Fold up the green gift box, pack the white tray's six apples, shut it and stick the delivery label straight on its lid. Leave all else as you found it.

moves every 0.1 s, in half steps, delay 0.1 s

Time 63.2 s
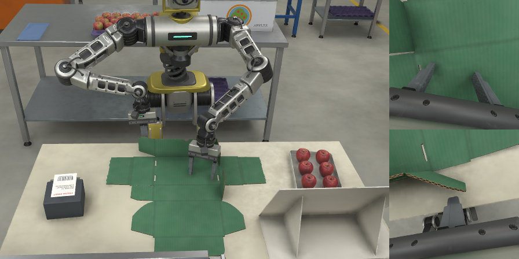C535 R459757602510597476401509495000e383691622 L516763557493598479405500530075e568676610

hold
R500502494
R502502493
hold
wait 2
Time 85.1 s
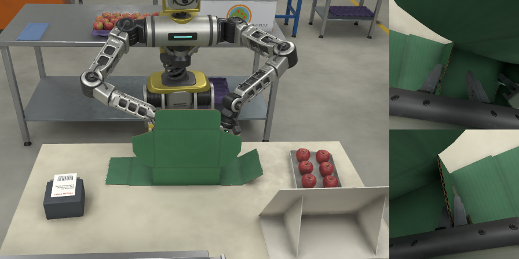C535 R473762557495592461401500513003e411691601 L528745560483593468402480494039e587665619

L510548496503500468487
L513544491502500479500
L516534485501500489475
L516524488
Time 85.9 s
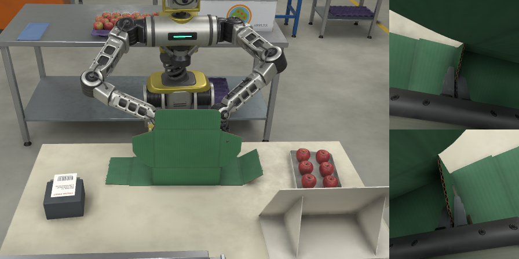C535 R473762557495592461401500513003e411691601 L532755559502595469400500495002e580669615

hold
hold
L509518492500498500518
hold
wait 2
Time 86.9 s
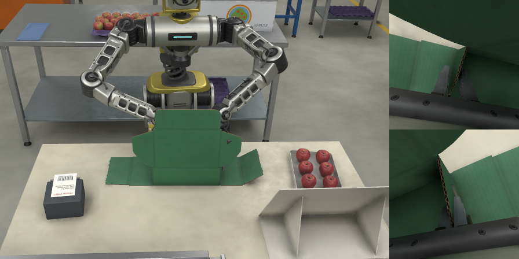C535 R473762557495592461401500513003e411692601 L532751558502595468400500494020e581664615

L520424501504502502497
L549454507508502506500
L577484514509500510500e559488541
L595500516511500512500
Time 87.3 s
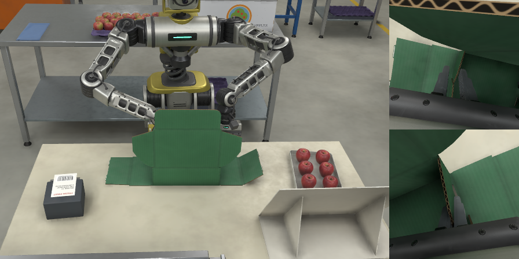C535 R473762557495592461401500513003e411692601 L540738559499596472400497495020e591659622

L604508517511502512500
L605514515509500513497
L604518511508500515500
L604524508506500513500
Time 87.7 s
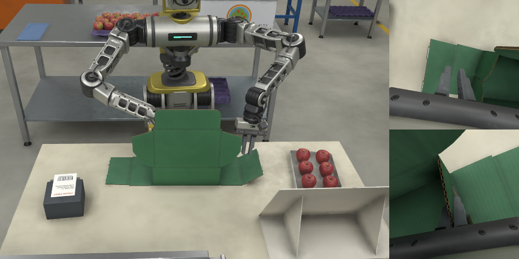C535 R473762557495592461401500513003e411692601 L562739563489597478401488495014e604662634

L589538506504502513500e528524534
L563556505504502513500
L535564500502500509500
L511564498500500506500
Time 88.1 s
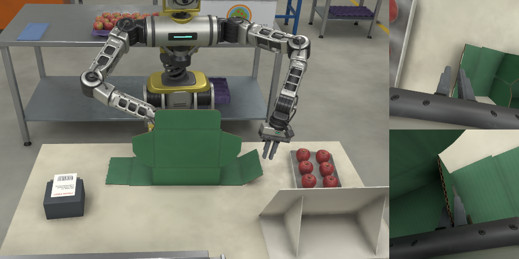C535 R473762557495592461401500513003e411691601 L579750564479596482403478495014e608669638

L492546497498500507500
L478520496495498512500
L466494493492498518508
L462476491489496526500
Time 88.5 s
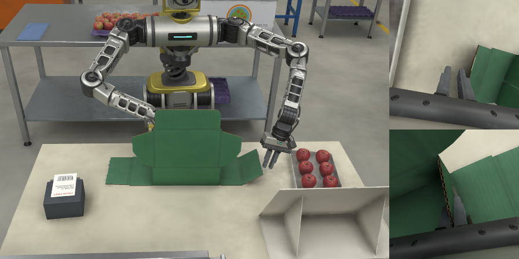C535 R473762557495592461401500513003e411691601 L576755564472594479405470495014e608674639

L458470489487496531527
L457476488487496528500
L455486489490496522515e503508506
L451496490494496514500e497502497
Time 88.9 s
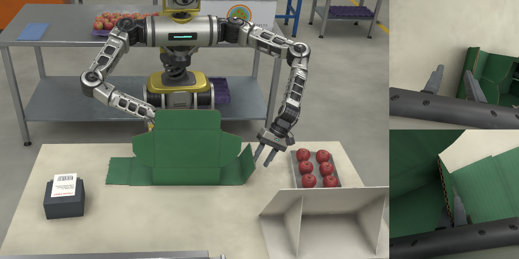C535 R473762557495592461401500513003e411691601 L568750562455584470413452496053e610676643

L461502492495496507500e496502493
hold
hold
hold
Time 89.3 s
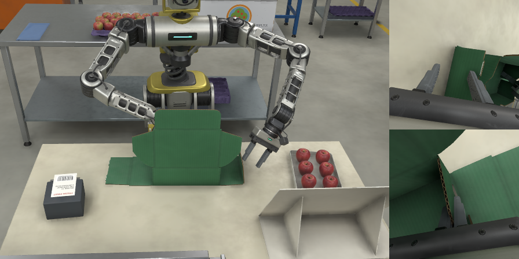C535 R473762557495592461401500513003e411691601 L561749562451581466415447496056e609676642

hold
L483496496500500503503
L472490496
L478492496500500503500
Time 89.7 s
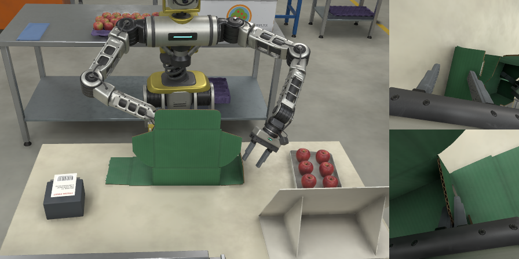C535 R473762557495592461401500514002e411691601 L558748562451580466416446496055e609675642

L492498497
hold
hold
hold
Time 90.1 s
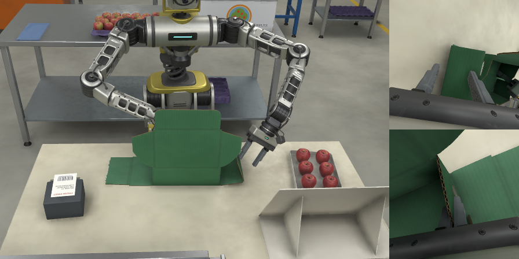C535 R473762557495592461401500514002e411691601 L557747561450580466416446496058e609675641

hold
L489500497500500506504
L478498496501500510509
L466496495501500516500
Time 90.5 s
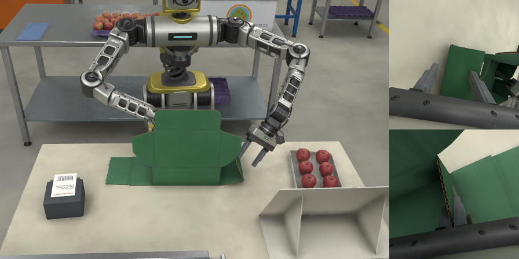C535 R473762557495592461401500514002e411691601 L555747561447578466418443496067e609676641

L459494494499500517503
L461498495499500514500
L468498497499500511500
L479502498500500508500
